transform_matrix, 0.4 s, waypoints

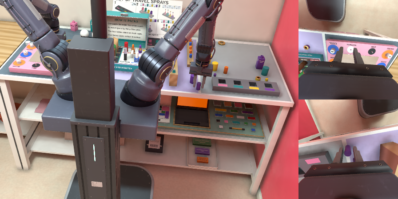R 322 -420 807, 0 0 -100, 10 99 0, 31. L 311 308 927, 0 0 -100, -1 100 0, 32. Base. Camera -1074 -245 1749, 79 4 -61, 9 -100 5
right matrix: -0.995 0.104 0.001 0.322 0.104 0.995 0.000 -0.420 -0.001 0.000 -1.000 0.807; gripper: 0.031
left matrix: -1.000 -0.007 0.001 0.311 -0.007 1.000 -0.002 0.308 -0.001 -0.002 -1.000 0.927; gripper: 0.032
base: 0.000 0.000 0.000

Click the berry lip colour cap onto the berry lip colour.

right matrix: -0.995 0.104 -0.006 0.321 0.104 0.995 -0.004 -0.420 0.006 -0.005 -1.000 0.807; gripper: 0.000
left matrix: -1.000 -0.007 0.000 0.311 -0.007 1.000 -0.002 0.308 0.000 -0.002 -1.000 0.927
